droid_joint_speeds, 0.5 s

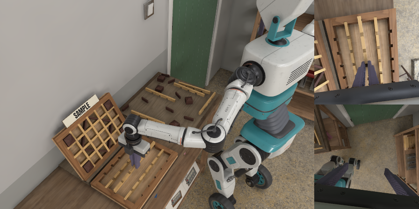R joints -2 116 32 122 -52 99 -137, 297 -326 317, 0 0 -100, 0 -100 0, 128. L joints 111 117 -109 83 -99 89 -103, 182 705 54, 0 0 -100, -95 -33 0, 9. Torso joints 329. Base. Camera -425 1073 1070, 57 -46 -68, -63 -78 0

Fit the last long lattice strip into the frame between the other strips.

[0.00, 0.00, 0.00, 0.00, 0.00, 0.00, 0.00, 0.00, 0.00, 0.00, -0.03, -0.01, 0.01, -0.03, 0.00, 1.00, 0.000, 0.000, 0.000, 0.000]
